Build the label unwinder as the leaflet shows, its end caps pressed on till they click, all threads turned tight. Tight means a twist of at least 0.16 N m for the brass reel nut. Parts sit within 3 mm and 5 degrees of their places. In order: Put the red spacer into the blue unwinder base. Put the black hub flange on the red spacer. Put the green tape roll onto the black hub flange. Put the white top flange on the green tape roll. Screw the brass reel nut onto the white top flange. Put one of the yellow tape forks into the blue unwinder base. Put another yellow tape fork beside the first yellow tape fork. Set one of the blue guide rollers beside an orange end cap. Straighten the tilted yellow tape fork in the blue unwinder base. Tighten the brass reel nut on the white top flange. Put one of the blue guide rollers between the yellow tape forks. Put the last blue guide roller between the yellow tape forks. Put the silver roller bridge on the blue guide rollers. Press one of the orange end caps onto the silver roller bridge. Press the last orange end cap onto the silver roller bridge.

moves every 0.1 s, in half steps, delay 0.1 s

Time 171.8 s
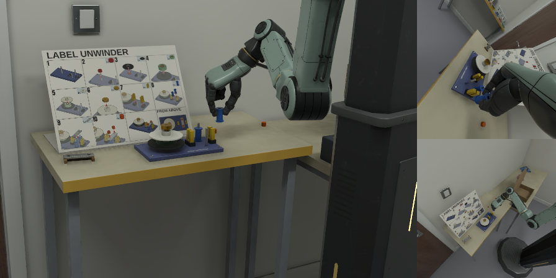C518 R511603639491595529405501468004t519538648i522570650m508553577r487550569e559572557

R462500443498474500500i501489496m500501499r500501499
R471506457498486500500
R482506477498494500500
R494504491
hold
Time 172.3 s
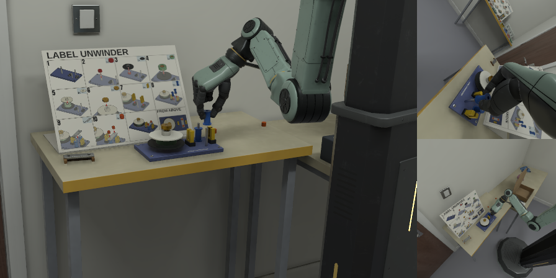C518 R503603628487596527411501453005t519538648i522570650m508554576r487551568e558573553

hold
hold
hold
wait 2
R500502502t503512497
R499508502499500502500
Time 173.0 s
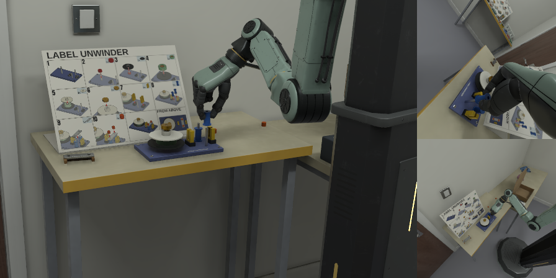C518 R503603628487596526412501453005t519538648i522570650m508554576r487551568e558573553

R498510500
R500510500
R500508500
R500508500
R500508500
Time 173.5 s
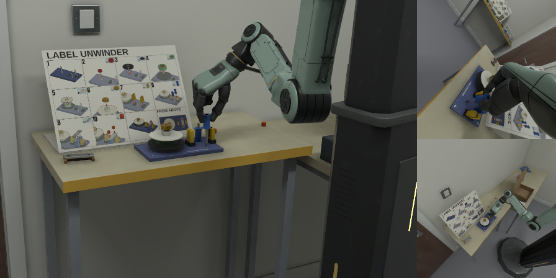C518 R503605628486596525411499453005t520538648i522570650m508554576r487551568e558573553

R500510500
R500508500
R500508498
R500508498
hold
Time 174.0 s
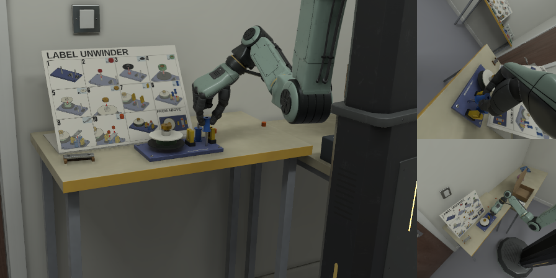C518 R503608628486596526411499453005t520538648i522570650m508554576r487551568e558573552

hold
R500508500
R500518500
R500526500
R498530500
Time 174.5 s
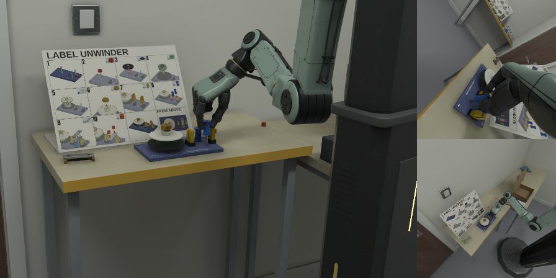C518 R503611628486596526412499453005t520538649i522570650m508554576r487551568e559573552

R498532500
R500530500
R500524500
R500518500
R500510498
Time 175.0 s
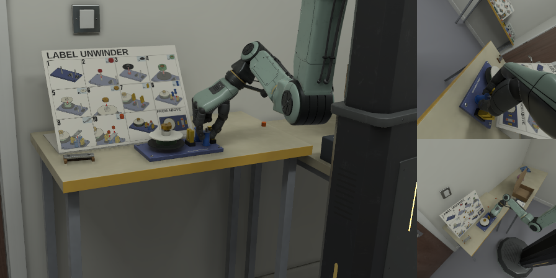C518 R503619628486596525412499453005t521537649i522570650m508554576r487551568e559573551

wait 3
R498502500t501507498i501495498
Rt500501500i500500501
Rt500499500i500501500
hold
R500502500t500499500i500501499
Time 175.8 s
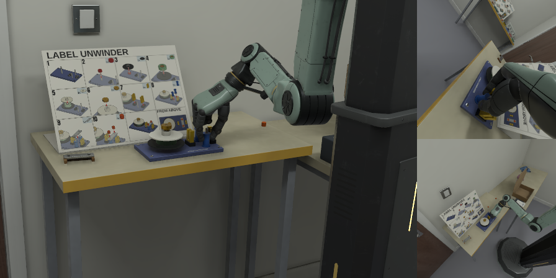C518 R503619628486596526411499453007t520536649i522571650m508554576r487551568e559573550

hold
R500500500t500496500i499506500m500500501r500500501
R500496500t500491499i499510500m500500502r500498506
R500482500t499490500i498513501m500498508r500499506
R498466500t499490500i498512500m500499505r500499507
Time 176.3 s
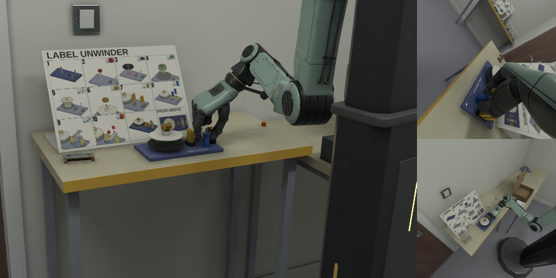C518 R503619628486596526412499453015t520531649i521577650m508554577r487550570e559573550

R496452499t500490500i499511500m500499509r500499506
R487444497t500490500i500511500m500500507r500499505
R465442490t500489500i500511500
R440446481500502500500t500489500i500511500
R415454471500504500500t500489500i500511500
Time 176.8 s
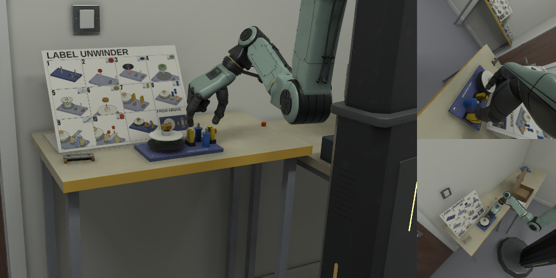C518 R499606627486596526411500454040t519514649i520596650m508552588r487549579e558573552

R397462465498506500500t500489500i500511500m500500501
R386480461499506502500t500491500i500509500
R384502460500506502500t500496500
R385520457500508502500
R386528459500508502500
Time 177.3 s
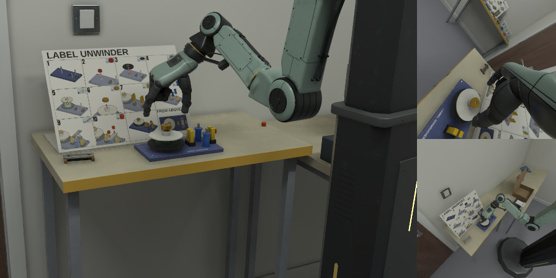C518 R471599618489596526409501458064t519499649i519612650m508552590r487549579e551572555

R387534457499506502500
R387538457499506504500
R388538459501506504500
R390534460501506504500
R401530462501504504500
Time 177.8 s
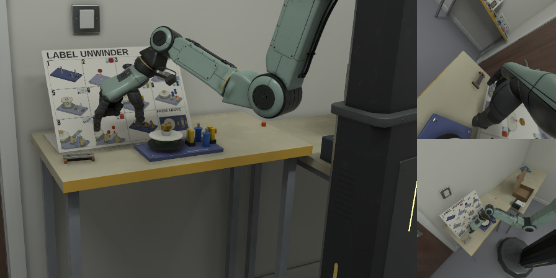C518 R440608606491596527406501465063t520500649i519613650m508552590r487549579e540570557

R414524465500504502500
R432518475
R453512482
R478508493
hold
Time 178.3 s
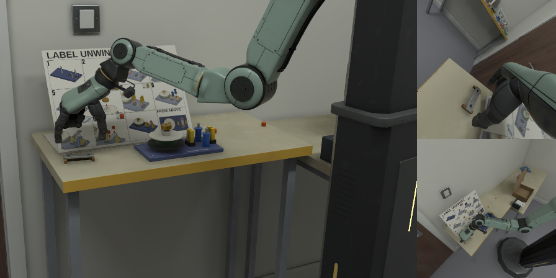C518 R418614598491596527405501468063t520500649i519613650m508552590r487549579e527566558

R500500502
hold
hold
R502514501
R502530501
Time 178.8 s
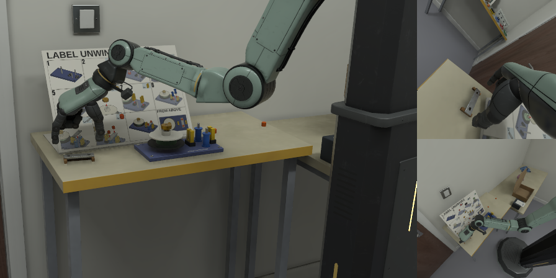C518 R417614598491596527405500468063t520500649i519613650m508552590r487549579e526566558

R504540501
R502540501
R502536500
R501526498
R501514498
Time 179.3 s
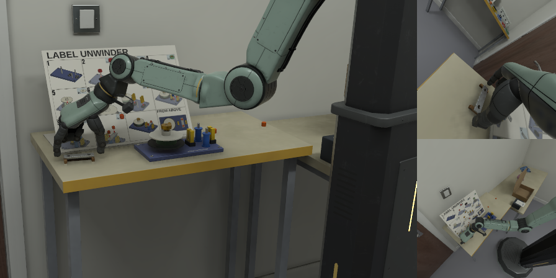C518 R418624598491596527405500468063t520500649i519613650m508552590r487549579e527566558

hold
hold
Rt500502500i500499500
Rt500505500i500496500
Ri500496500
Rt500505500i500496500
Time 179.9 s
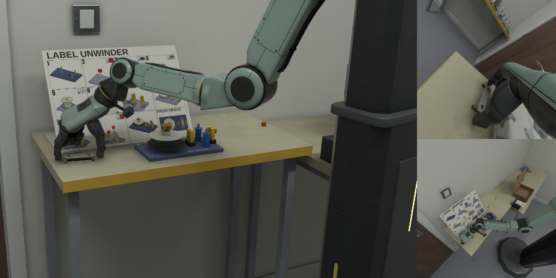C518 R418626598491596527405500468059t520503649i519610650m508552590r487549579e527566558

Rt500505500i500496500
Ri500496500
Rt500504500i500496500
Rt500504500i500496500
Rt500505500i500495500
Rt500517500i501483500m500500497r500500498
Rt502529497i503471497m500499496r500500496
Rt502533496i503468496m500500496
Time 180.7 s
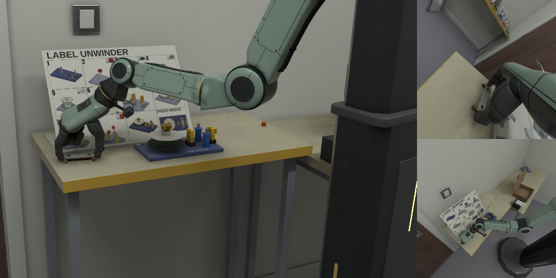C518 R418626598491596527405500468049t520509649i519604650m508553589r487549579e527566558

R500498502t502534495i503467495m500500496r500500497
R502488501m500500496r500500497
R509478504502502500500m500500496r500500497
R528474514502508500500m500500496r500501497
R549470523500516500500m500500496r500501497
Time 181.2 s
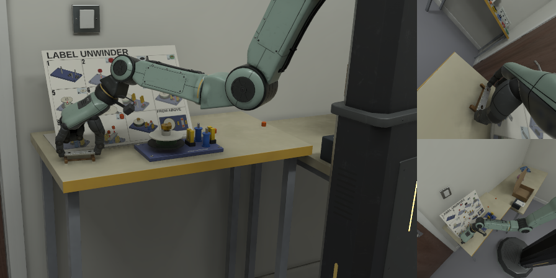C518 R419623598491596528405500469048t520510649i519603650m508552582r487549573e528567558

R569464533498526500500
R585458539500538500500m500501497r500501497
R593454544500550500500
R593454546500556500500
R589456545500558498500i504467496m500501499r500501499
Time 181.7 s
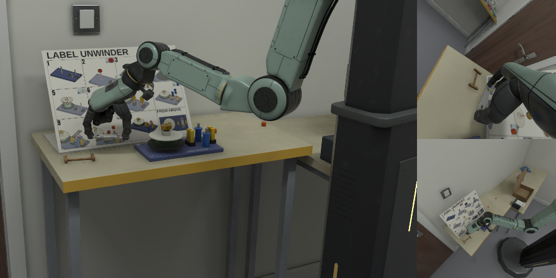C518 R439613608498596529400499498048t520510649i519603650m508553576r487551568e542571552

R587458545501560498500
R587464545501562498500
R591472546501562498500
R596482549501560498500
R600494550500560498500
